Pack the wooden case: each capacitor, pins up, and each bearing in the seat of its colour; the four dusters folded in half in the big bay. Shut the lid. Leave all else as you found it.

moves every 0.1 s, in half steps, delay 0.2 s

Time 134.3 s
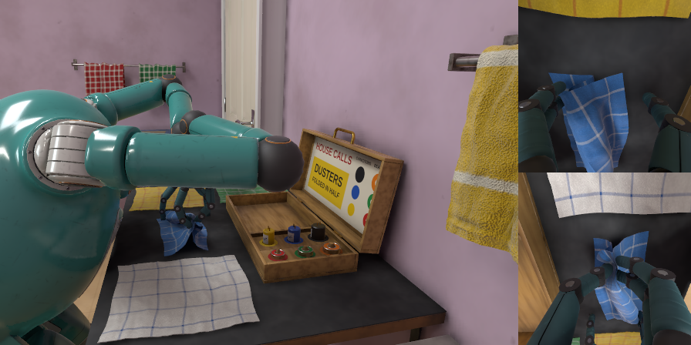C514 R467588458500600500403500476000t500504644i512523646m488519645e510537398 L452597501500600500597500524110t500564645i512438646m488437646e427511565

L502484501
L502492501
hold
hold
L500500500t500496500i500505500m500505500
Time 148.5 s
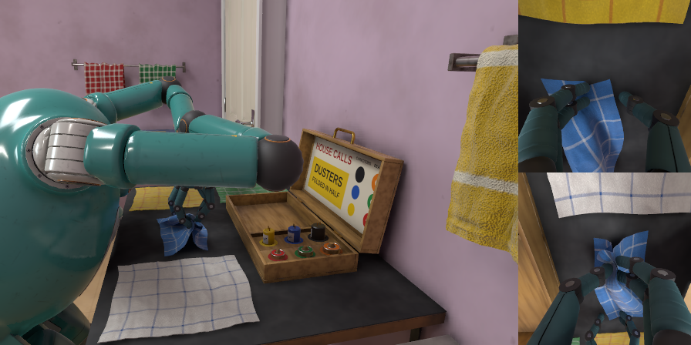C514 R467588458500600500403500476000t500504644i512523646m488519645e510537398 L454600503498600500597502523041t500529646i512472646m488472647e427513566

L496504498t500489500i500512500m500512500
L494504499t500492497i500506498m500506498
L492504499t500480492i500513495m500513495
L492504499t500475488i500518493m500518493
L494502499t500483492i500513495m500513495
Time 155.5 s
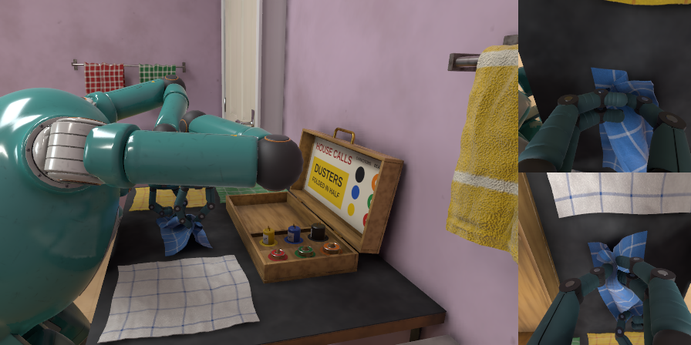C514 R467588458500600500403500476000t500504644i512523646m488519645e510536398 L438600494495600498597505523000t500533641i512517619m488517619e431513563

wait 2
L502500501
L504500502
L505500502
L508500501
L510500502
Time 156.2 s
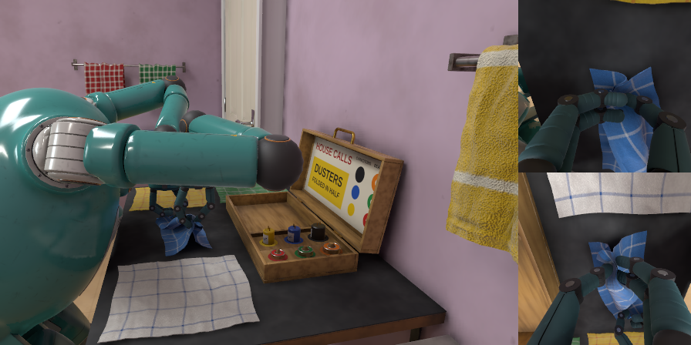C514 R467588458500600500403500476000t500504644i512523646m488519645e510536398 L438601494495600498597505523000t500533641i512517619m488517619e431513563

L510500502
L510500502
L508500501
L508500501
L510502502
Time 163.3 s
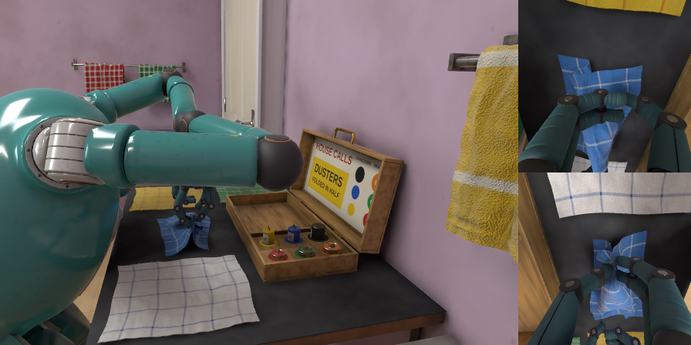C514 R467588458500600500403500476000t500504644i512523646m488519645e510537398 L453591496498600500594502534000t500533641i512517619m488517619e430506561

L492484494501492498500
L495488496501494498500
L497494497
hold
L500498500
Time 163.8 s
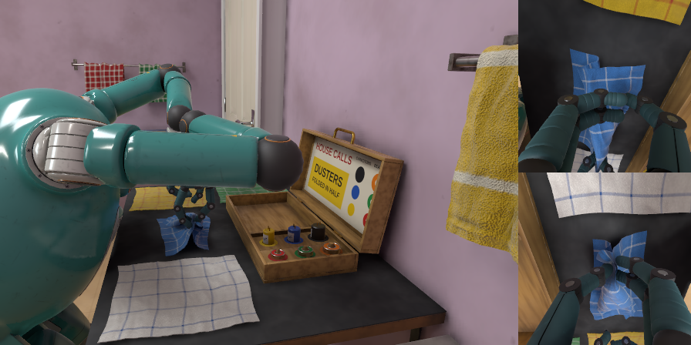C514 R467588458500600500403500476000t500504644i512523646m488519645e510537398 L451586494500600500592500540000t500533641i512517619m488517619e429503561

hold
L500500500
Lt500520505i500480517m500480517
L496500494t500518504i500447527m500447527
L495498487t500515503
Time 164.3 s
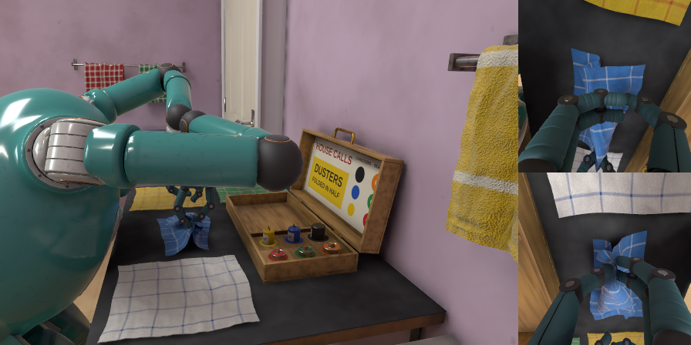C514 R467588458500600500403500476000t500504644i512523646m488519645e510537398 L451586494500600500592500540000t500534641i512517620m488516620e429503561

L494496484t500507500m500465511
L496498485t500505500
L497498488
L498498490t500499500
Lt500494500
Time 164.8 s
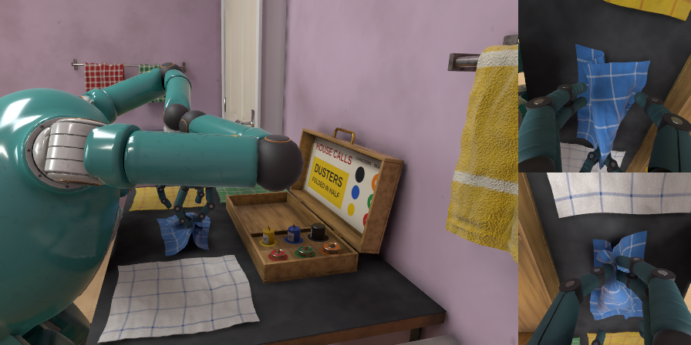C514 R467588458500600500403500476000t500504644i512523646m488519645e510537398 L450586491500600500592500540072t500554645i512465646m488465646e431502558

Lt500489500
Lt500486500
Lt500499500i500501500
Lt500494500i500506500m500505500
Li500499500m500499500
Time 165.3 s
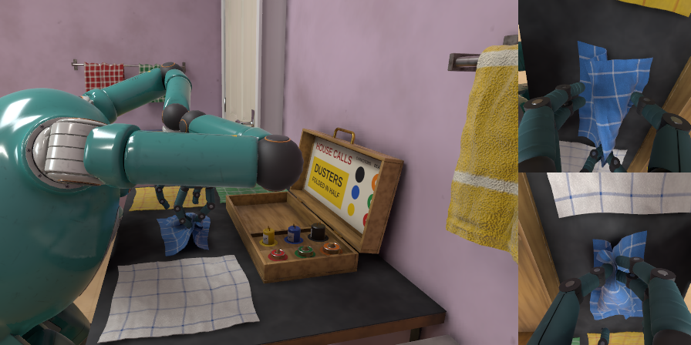C514 R467588458500600500403500476000t500504644i512523646m488519645e510537398 L450585490500600500592500540061t500543646i512464646m488465646e432502558

Lt500495500i500498500m500499500
Li500499500m500499500
Lt500498500i500499500m500499500
Lt500498500
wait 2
R500498500 L499502497500496500500
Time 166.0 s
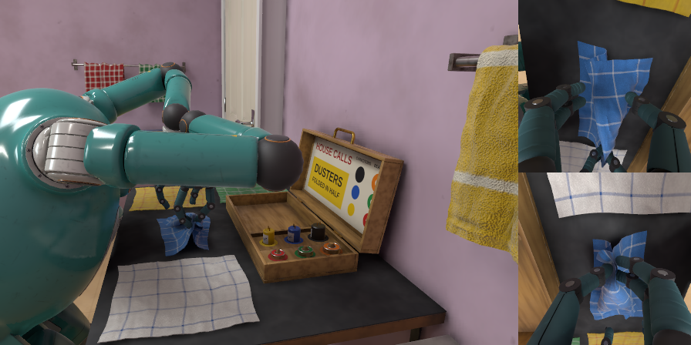C514 R467588458500600500403500476000t500504644i512523646m488519645e510537398 L450586490500600500592500540056t500538646i512465646m488465646e432502558

L498506495500494500500
R500496500 L497512492500492500500
R500494500 L499514488500490500500
R500492500 L497516488500490500500
R500492500 L497516488500488500500
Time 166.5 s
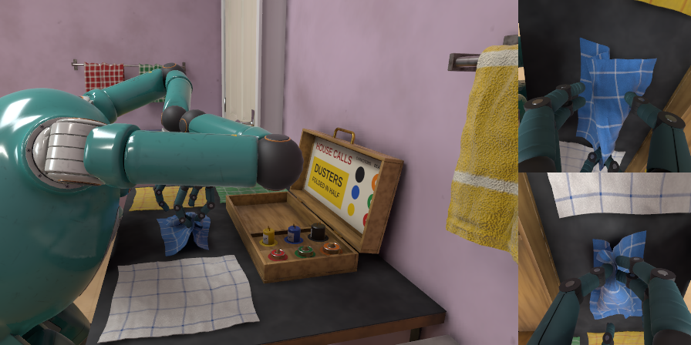C514 R467587458500600500403500476000t500504644i512523646m488519645e510536398 L449588488500600500589500545056t500538646i512465646m488465646e434503556

R500494500 L499516488500488500500
R500494500 L499516488500490500500e513500486
R500494500 L498516490500492500500
R500496500 L499516493500492500500
R500498500 L500518496
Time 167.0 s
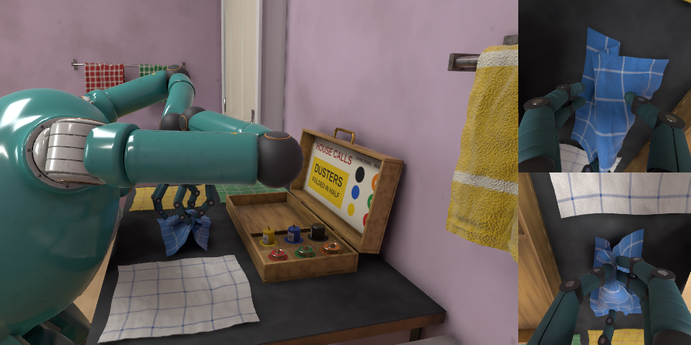C514 R467585458500600500403500476000t500504644i512523646m488519645e510535398 L449592485500600500584500553056t500538646i512465646m488465646e437505553

R500498500 L499520497
R500498500 L499520497
R500498500 L499518497
L501516498
L501514498
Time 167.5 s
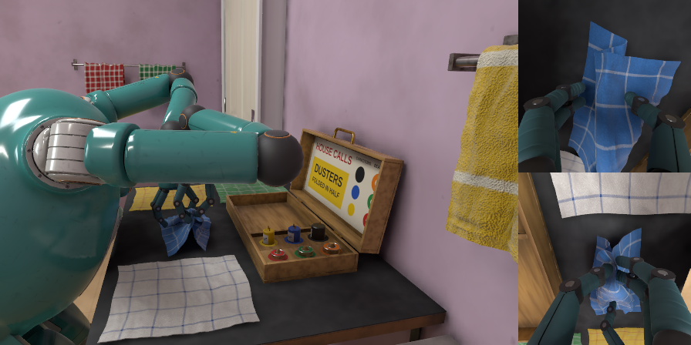C514 R467585458500600500403500476000t500504644i512523646m488519645e510535398 L448597484500600500583500555056t500538646i512465646m488465646e440508551

L500510500
R500498500 L500508500
L500504500
hold
hold
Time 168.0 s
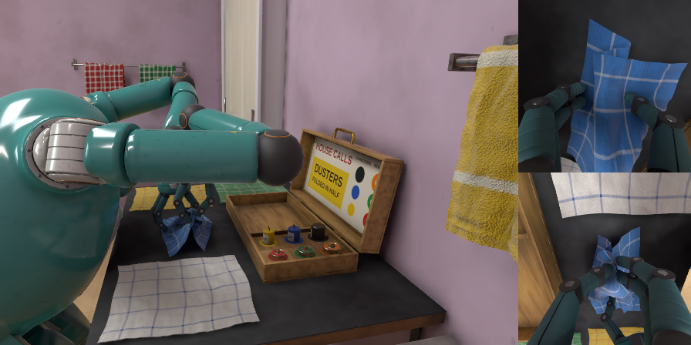C514 R467584458500600500403500476000t500504644i512523646m488519645e510534398 L449600484500600500583500555056t500538646i512465646m488465646e441510551

L502500501t500492500i500508500m500508500
Lt500488500i500512500m500512500
L501500503t500488500i500512500m500512500
L503500503t500487500i500512500m500512500
L503500503t500497499i500501500m500501500
L503500503t500494498i500504499m500504499
L505500504t500494498i500505499m500505499
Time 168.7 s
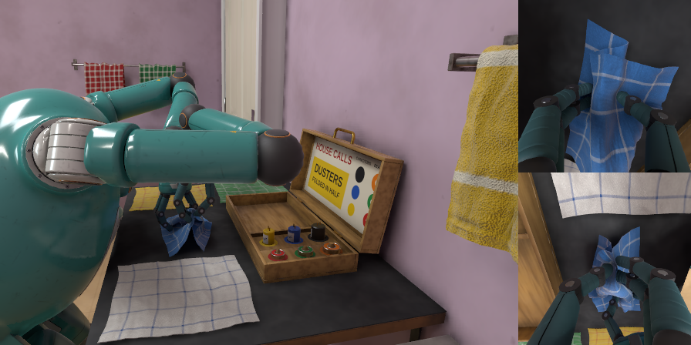C514 R467584458500600500403500476000t500504644i512523646m488519645e510534398 L449600484500600500583500555027t500522646i512479646m488479646e440510551

L505500504i500505499m500505499
L503500503
L503500503t500498500i500502500m500502500
Li500502500m500502500
L504500502t500498500
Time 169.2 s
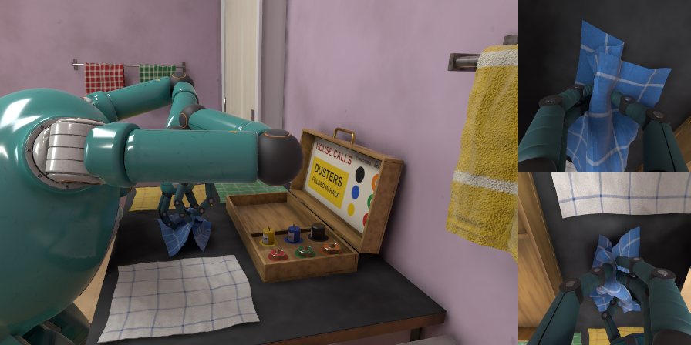C514 R467584458500600500403500476000t500504644i512523646m488519645e510534398 L450600485500600500583500555017t500516644i512483645m488483645e440510552

Li500502500m500502500
Lt500498500i500502500
Lm500502500
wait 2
Lt500501501m500500501
Li500499501m500499501
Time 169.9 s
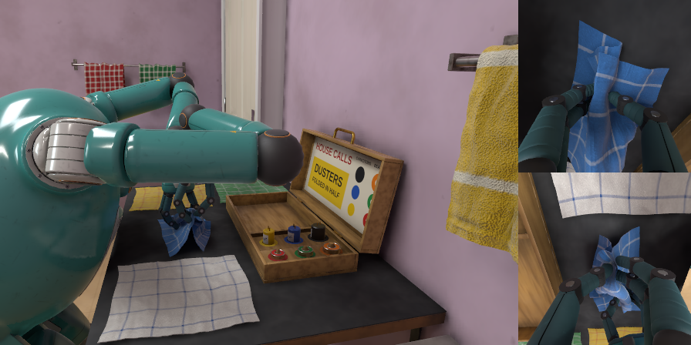C514 R467584458500600500403500476000t500504644i512523646m488519645e510534398 L451600486500600500583500555012t500515645i512485646m488485646e440510552

hold
L499500502
L500498504500502500500
L499498506t500501500
L497500507500504500500
L496500509500508500500
L497498512500508500500
L497498512500508500500
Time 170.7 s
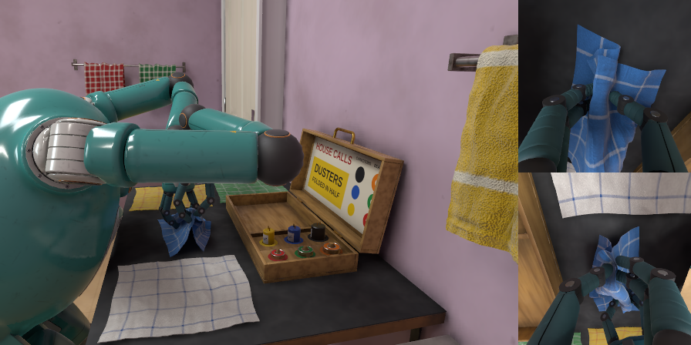C514 R467584458500600500403500476000t500504644i512523646m488519645e510534398 L450600487500600500585500553013t500515645i512485646m488485646e438510554

L497500512500508500500
L497500512500508500500
L497498512500508500500
L496498514500508500500t500502501i500498500m500498500
L494498513500508500500
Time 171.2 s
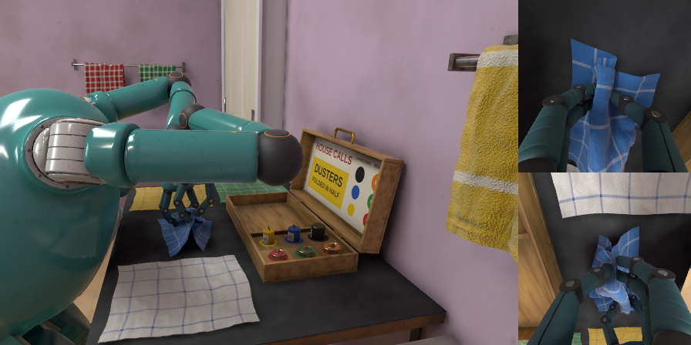C514 R467584458500600500403500476000t500504644i512523646m488519645e510534398 L450599490500600500589500546014t500516645i512485646m488485646e436510557

L495498511500506500500m500498500
L497498512500506500500t500501500e490494509
L497500512500508500500e490492509
L497500512500508500500
L497498512500508500500
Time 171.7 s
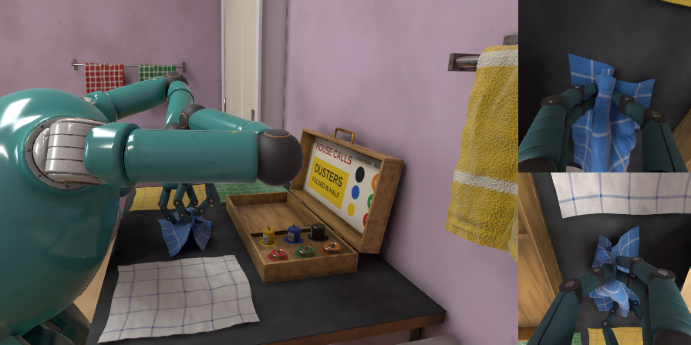C514 R467584458500600500403500476000t500504644i512523646m488519645e510534398 L448599494500600500592500540017t500517646i512483646m488483646e433509560

L498498510500506500500
L499498508500506500500
L498500505
L498500504500502500500
hold
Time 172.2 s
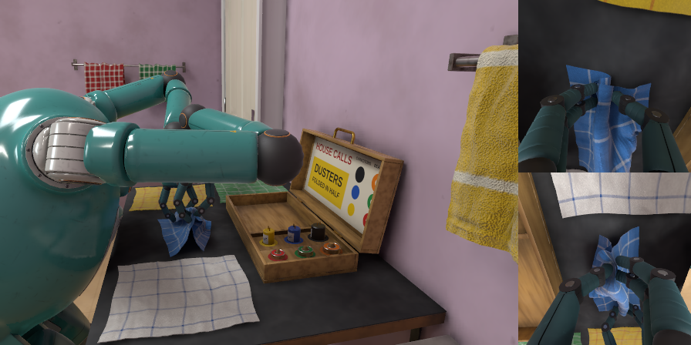C514 R467584458500600500403500476000t500504644i512523646m488519645e510534398 L448598496500600500594500534018t500518645i512483646m488483646e430509562

hold
L500500500
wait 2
L500498500
L500496500500502500500
L503494499
L503492499500502500500
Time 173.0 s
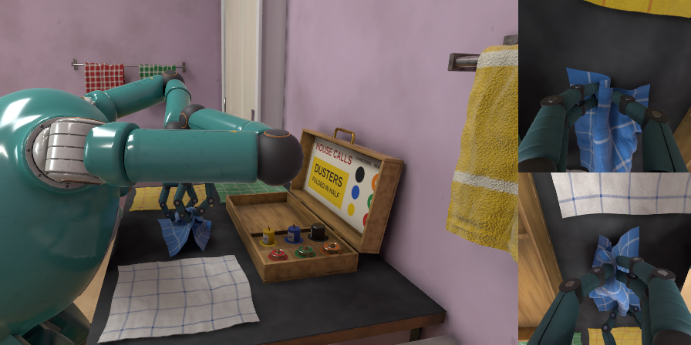C514 R467584458500600500403500476000t500504644i512523646m488519645e510534398 L448598497500600500594500533018t500518645i512483646m488483646e430508562

L503490499500502500500
L503490499500502500500
L503492499500502500500
L501492498500504500500
L503490499
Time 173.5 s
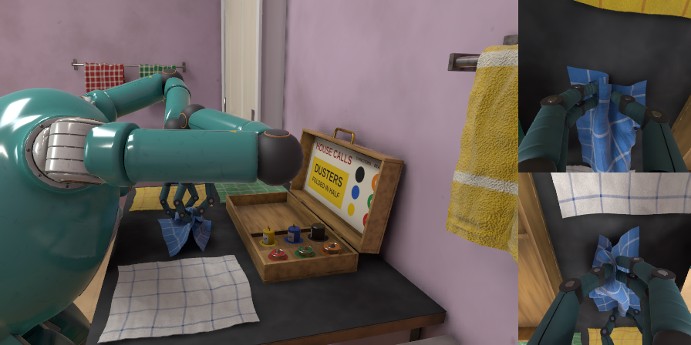C514 R467584458500600500403500476000t500504644i512523646m488519645e510534398 L448596497500600500595500531018t500518645i512483646m488483646e430507562

L503490499500502500500
L503492499500502500500
L500494500
L500496500
L500498500500502500500
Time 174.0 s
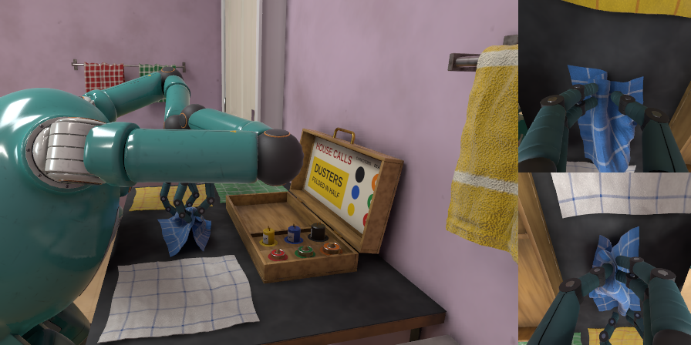C514 R467584458500600500403500476000t500504644i512523646m488519645e510534398 L449593496500600500596500529018t500518645i512483646m488483646e429506562

hold
hold
L498498499499500502500t500505500i500496500m500496500
L496498498498500504500t500513500i500488500m500487500
L495498498498500504500t500520500i500480500m500479500
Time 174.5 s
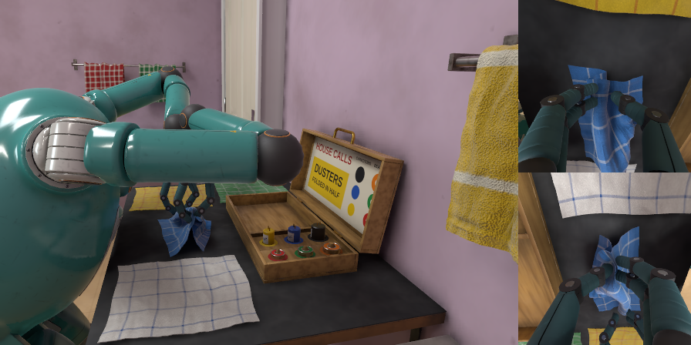C514 R467584458500600500403500476000t500504644i512523646m488519645e510534398 L448593496500600500596500528019t500519646i512482646m488483646e429506562

L494498499500500504500t500521500i500478500m500478500
L496498500t500515500
hold
hold
hold
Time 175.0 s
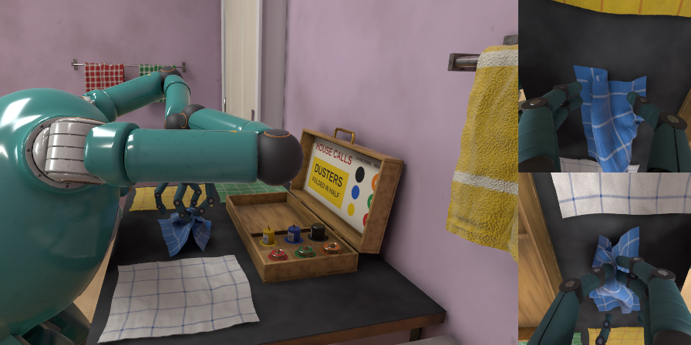C514 R467584458500600500403500476000t500504644i512523646m488519645e510534398 L447592496497600500596503528068t500543646i512458647m488458647e429506562

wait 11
L500504500
L500508500
L500512500
L500514500
L500516500
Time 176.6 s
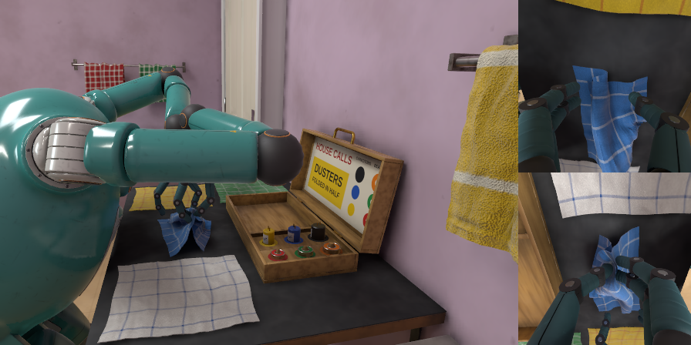C514 R467584458500600500403500476000t500504644i512523646m488519645e510534398 L447594496497600500596503528069t500544646i512457647m488458646e429507562

L500516500
L501516498e507508499
L499516497e506502496
L500514500
L497514501499500502500
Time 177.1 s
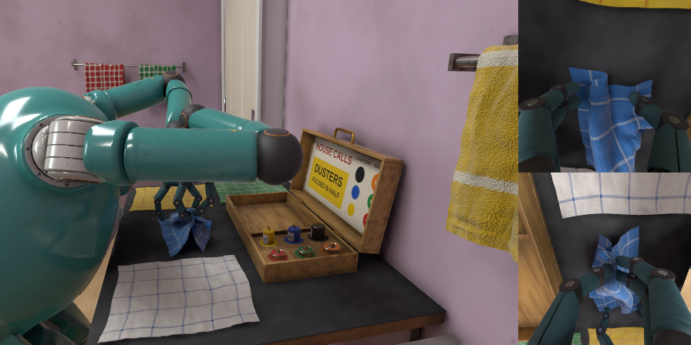C514 R467584458500600500403500476000t500504644i512523646m488519645e510534398 L448598496497600500596503528069t500544646i512457647m488458646e431508561

L502504501
R500502500 L500506500
L500504500
hold
hold
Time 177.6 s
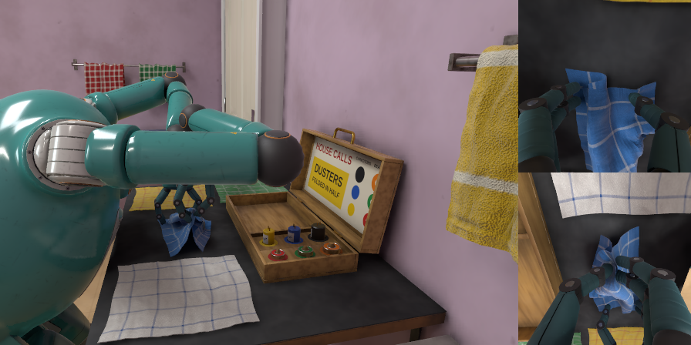C514 R467585458500600500403500476000t500504644i512523646m488519645e510535398 L447600496497600499596503528069t500543646i512457647m488458646e432510561

L502502501t500505500i500496500m500496500
L505502502t500515499i500488500m500487500
L508502501t500526498i500481500m500481500
L508502501t500525498
L505504502t500521497
L505502502
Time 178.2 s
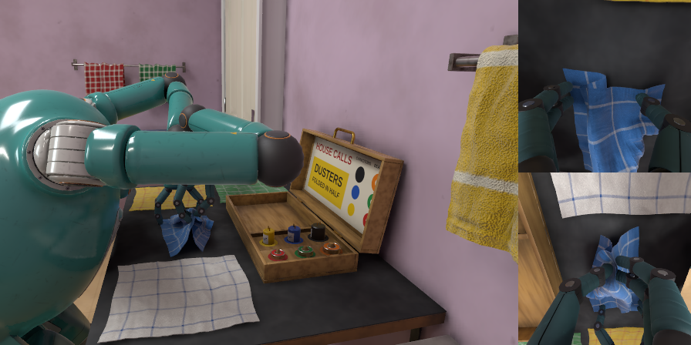C514 R467585458500600500403500476000t500504644i512523646m488519645e510535398 L449600496497600499596503528106t500563645i512441647m488441647e432510561

L507502503i500499500
L508502501t500503499
L508502501t500499500
L507500503t500498501
L505502502t500496501
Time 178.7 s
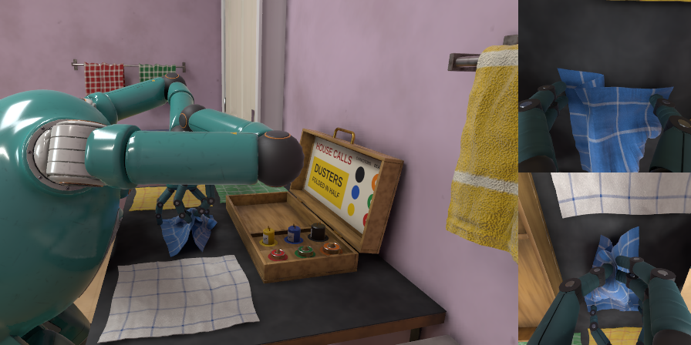C514 R467585458500600500403500476000t500504644i512523646m488519645e510535398 L450601497497600499596503528118t500573643i512438647m488438647e432511562

L505502502t500495501
L505502502t500495501
L505502502t500495502
L504502502t500495502
Lt500495502
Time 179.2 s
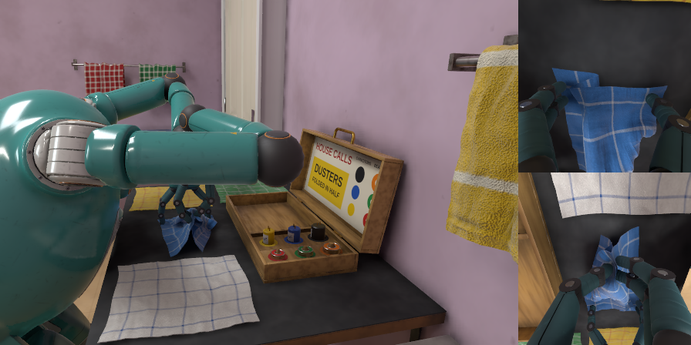C514 R467585458500600500403500476000t500504644i512523646m488519645e510535398 L452600497497600499596503528112t500567644i512438647m488438647e432511562

Lt500495501
Lt500495501
Lt500495501
R502496501 Lt500495501
R503494499 Lt500495501
R504490500
R504488500 Lt500494501
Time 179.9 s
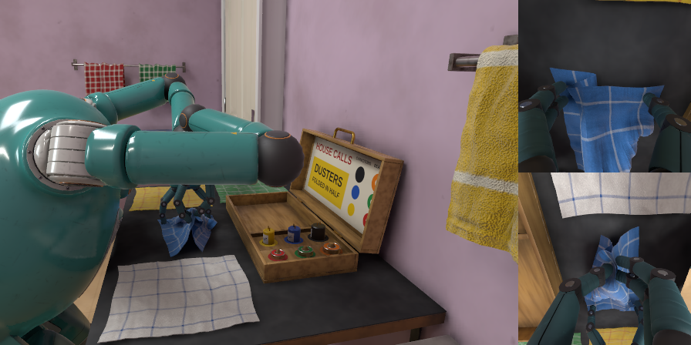C514 R467584458500600500403500476000t500504644i512523646m488519645e510534398 L452600497498600499596502528110t500565645i512438647m488438647e432511562

R506486501
R506486501
R504486500 Lt500494501
R504486500
R506486501
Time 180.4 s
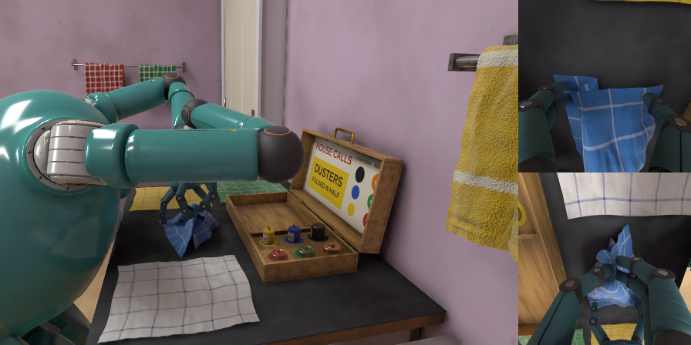C514 R469581458500600500403500476000t500504644i512523646m488519645e510532397 L453600497498600500596502528109t500564645i512438647m488438647e432511562

R506486501
R504488500 Lt500494501
R504490500
R503492499
hold
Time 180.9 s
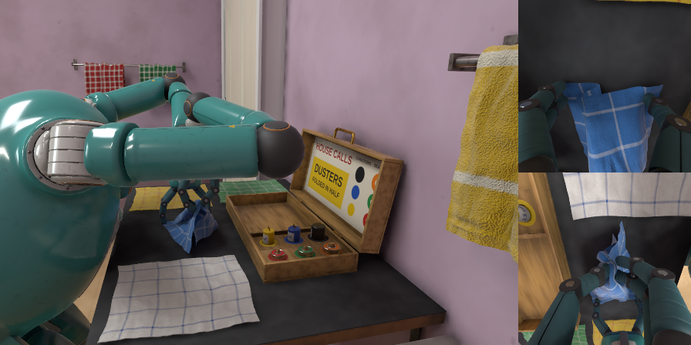C514 R470577458500600500403500476000t500504644i512523645m488519645e510530396 L453600497498600500596502528108t500563645i512438647m488438647e432511562

R500498500
hold
Lt500494502
hold
hold
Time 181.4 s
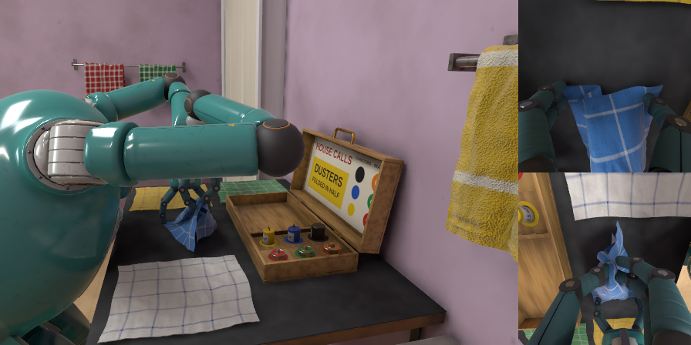C514 R470576458500600500403500476000t500504644i512523645m488519645e510530396 L453600497498600500596502528108t500563645i512438647m488438647e432511562

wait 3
R502502501 L496502498t500490500i500508500m500508500
R504504502 L496498498t500488500i500512500m500512500
R504506502 L498492499t500501500i500512500m500512500
R505508502 L497488501i500512500m500512500
R505510502e498498495 L500484500i500512500m500512500
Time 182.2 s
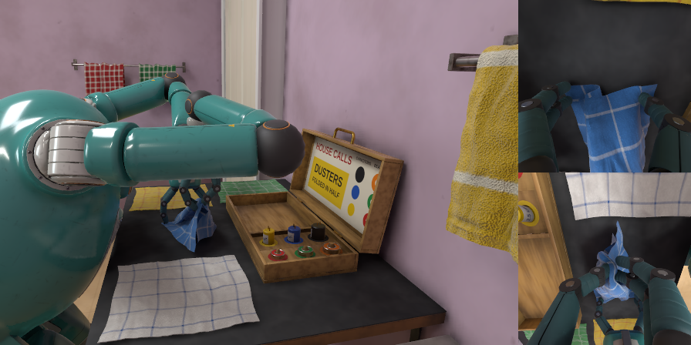C514 R471577458500600500403500476000t500504644i512523645m488519645e510530396 L452599497497600499596503528090t500555646i512448647m488448647e431510562

R505510502e498498495 L500484500t500503499i500512500m500512500
R505508502 L501486498t500492500i500502500m500502500
R504512502 L499488497500498500500t500479500i500508499m500508499
R505508502 L500484496501496498500t500489500i500503500m500503500
R504506502 L501486494501494498500t500487499
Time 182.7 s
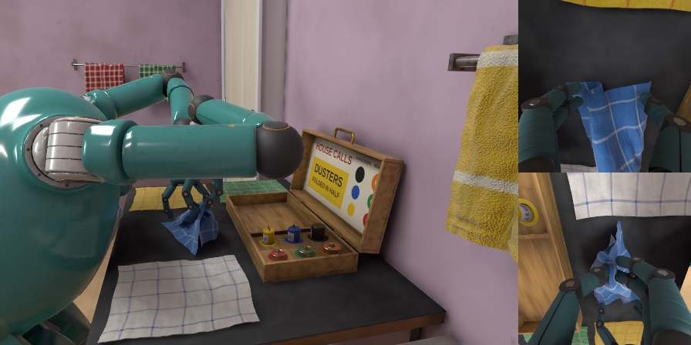C514 R472580459500600500403500476000t500504644i512523645m488519645e510531395 L452595497497600499596503529077t500554646i512460647m488460646e430507562

R502506501 L501488492500492500500t500490499
R502508501 L502488490500490500500i500508499m500508499
R502506501 L500488489501490498500t500498500i500501500m500499500
R502506501 L500488489501490498500t500495500i500502500m500502500
R502506501 L500490489501490498500t500499500i500496500m500496500
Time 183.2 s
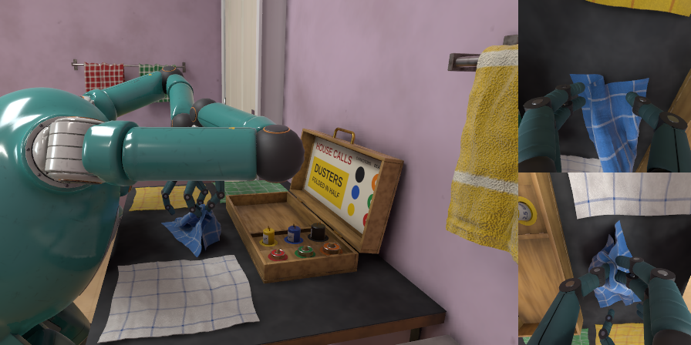C514 R473581459500600500403500476000t500504644i512523645m488519645e510532395 L452592495498600499593502536055t500539645i512467646m488467646e431505560

R503506499 L502490490501492498500i500497500m500498500
R503506499 L502488490501492498500
R502506501 L500488489501490498500
R502506501 L500490491500492500500
R502504501 L501492494500494500500
